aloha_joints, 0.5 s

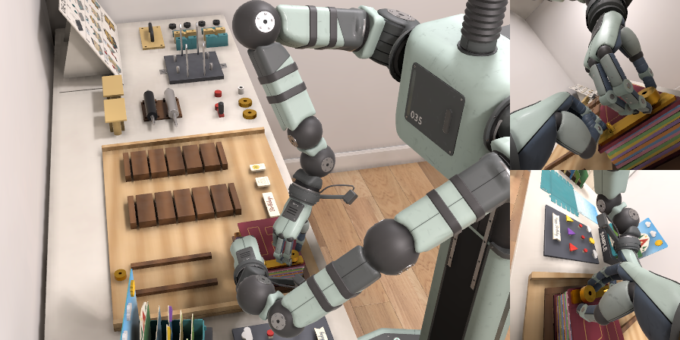R joints 109 12 29 132 17 52 -26, 365 -77 86, 0 -1 -100, 89 45 -1, 31, tips 12 17 104, 20 61 105, 6 61 105, -8 34 55. L joints 66 -5 28 28 -64 -47 -50, 435 -115 74, -34 -50 -80, 7 83 -55, 0, tips 18 -37 68, 15 -35 102, 5 -36 63, -8 -34 56. Torso joints 814. Base. Camera 905 812 1087, -36 -71 -60, -89 45 1
[1.143, -0.089, 0.486, 0.490, -1.114, -0.815, -0.870, 0.00, 0.018, -0.037, 0.068, 0.015, -0.035, 0.102, 0.005, -0.036, 0.063, -0.008, -0.034, 0.056, 1.896, 0.207, 0.511, 2.304, 0.305, 0.909, -0.456, 0.39, 0.012, 0.017, 0.104, 0.020, 0.061, 0.105, 0.006, 0.061, 0.105, -0.008, 0.034, 0.055, 0.814, 0.000, 0.000, 0.000]

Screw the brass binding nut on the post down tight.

[1.134, -0.088, 0.495, 0.482, -1.102, -0.828, -0.879, 0.00, 0.019, -0.037, 0.068, 0.018, -0.028, 0.099, 0.005, -0.036, 0.063, -0.008, -0.034, 0.056, 1.941, 0.360, 0.330, 2.179, -0.202, 0.361, -1.441, 0.39, 0.013, 0.017, 0.104, 0.020, 0.062, 0.105, 0.006, 0.061, 0.105, -0.008, 0.034, 0.055, 0.814, 0.000, 0.000, 0.000]
